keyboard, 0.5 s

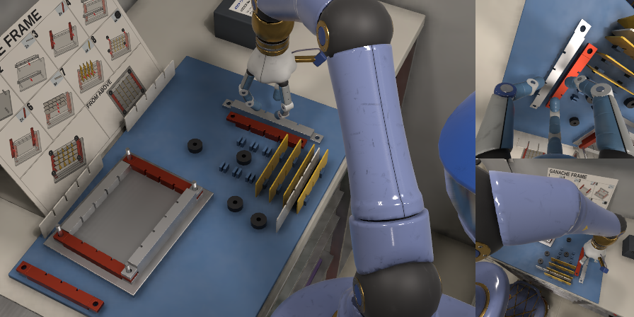R 49 1042 984, 0 100 -2, -48 -1 -88, 38, tips 0 -27 147, 23 14 147, -23 13 147. Base. Camera 1912, -1 78 63, 100 2 0

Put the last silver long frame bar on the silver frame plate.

> d2 f18 w1 i1 x1
